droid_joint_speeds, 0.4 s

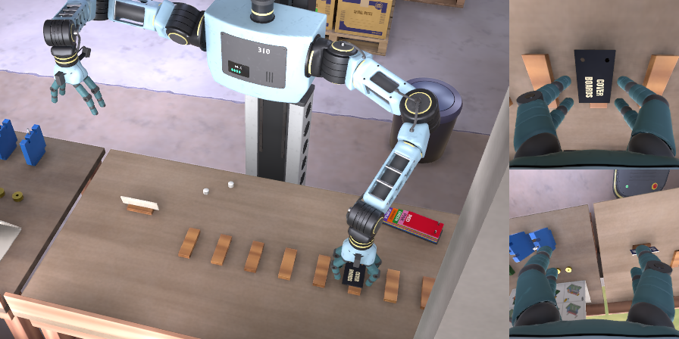R joints 153 85 -135 110 -79 105 114, 388 -413 265, 0 0 -100, 0 100 0, 112, tips 19 -66 131, 19 66 131, -19 66 131, -19 -66 131. L joints 99 68 -123 85 -84 66 113, 474 437 33, -1 0 -100, -15 99 0, 63, tips 19 40 131, 19 -40 131, -19 -40 131, -19 40 131. Torso joints 702. Base. Camera 1420 551 1352, -64 -27 -72, -39 92 0

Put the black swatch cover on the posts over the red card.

[0.00, 0.00, 0.00, 0.00, 0.00, 0.00, 0.00, 0.00, 0.000, 0.000, 0.000, 0.000, 0.000, 0.000, 0.000, 0.000, 0.000, 0.000, 0.000, 0.000, -0.06, -0.03, 0.00, -0.04, 0.01, -0.06, -0.01, 0.49, 0.000, -0.007, 0.000, 0.000, 0.010, 0.000, 0.000, 0.010, 0.000, 0.000, -0.010, 0.000, 0.000, 0.000, 0.000, 0.000]
